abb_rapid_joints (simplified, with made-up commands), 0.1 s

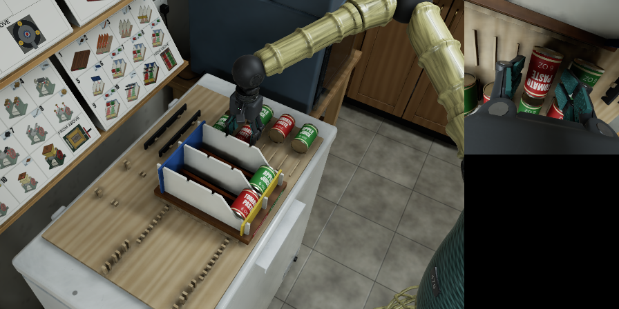R joints 133 66 39 110 -78 -76 -32, 660 -453 917, -1 -1 -100, 92 -39 0, 67. Torso joints 577. Camera 600 485 1884, 6 -66 -75, -99 -14 4
MoveAbsJ [133.5,66.1,39.0,110.1,-78.1,-75.8,-32.3], v10, fine, tool0;
g_MoveTo 66.9;
Set_torso [576.9];

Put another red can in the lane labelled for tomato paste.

MoveAbsJ [131.4,66.4,39.5,110.3,-79.4,-74.6,-31.9], v150, fine, tool0;
